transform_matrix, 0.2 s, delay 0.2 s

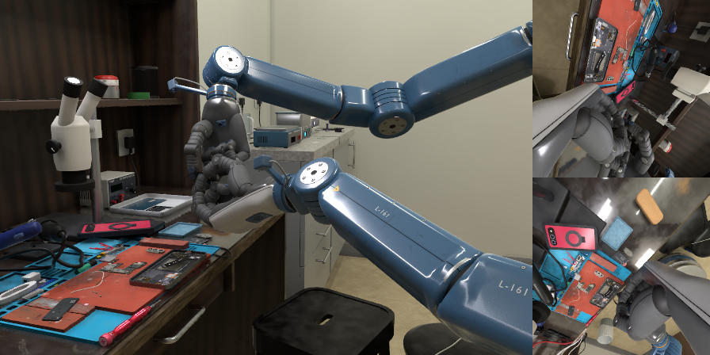R 834 101 160, -6 93 -36, -12 -37 -92, 0, tips 24 58 154, 27 74 157, 9 64 89, -14 61 79, -31 59 72. L 821 84 159, 75 -52 40, -52 -11 85, 0, tips 25 -56 155, 26 -76 157, 9 -62 105, -14 -57 94, -30 -56 85. Camera 441 861 307, 30 -94 -18, -95 -31 0
right matrix: 0.990 -0.124 -0.061 0.834 0.011 -0.369 0.929 0.101 -0.138 -0.921 -0.364 0.160; gripper: 0.000; thumb: 0.024 0.058 0.154; index: 0.027 0.074 0.157; middle: 0.009 0.064 0.089; ring: -0.014 0.061 0.079; little: -0.031 0.059 0.072
left matrix: 0.397 -0.522 0.754 0.821 0.845 -0.112 -0.523 0.084 0.358 0.845 0.397 0.159; gripper: 0.000; thumb: 0.025 -0.056 0.155; index: 0.026 -0.076 0.157; middle: 0.009 -0.062 0.105; ring: -0.014 -0.057 0.094; little: -0.030 -0.056 0.085

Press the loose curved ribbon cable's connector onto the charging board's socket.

right matrix: 0.990 -0.125 -0.061 0.834 0.011 -0.369 0.929 0.101 -0.138 -0.921 -0.364 0.160; thumb: 0.026 0.069 0.148; index: 0.029 0.064 0.151; ring: -0.015 0.061 0.079
left matrix: 0.398 -0.522 0.754 0.821 0.845 -0.112 -0.523 0.084 0.358 0.845 0.397 0.159; thumb: 0.025 -0.063 0.150; index: 0.028 -0.066 0.152; middle: 0.009 -0.061 0.101; ring: -0.014 -0.057 0.090; little: -0.030 -0.056 0.081
